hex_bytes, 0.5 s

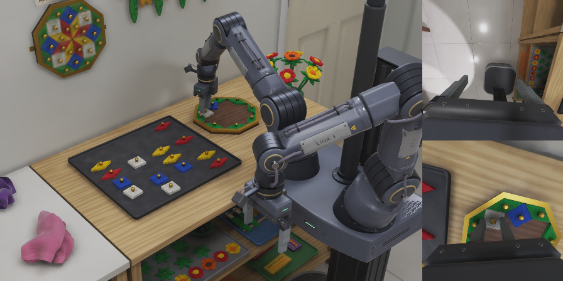R -21 1148 1976, -4 100 2, 50 0 87, 31. L 126 909 993, 0 100 0, -59 0 81, 110. Base. Camera 1189, 0 55 83, 100 0 0

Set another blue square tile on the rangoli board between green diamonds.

73D37565381880D6A2B748057FE802800800800000800800800
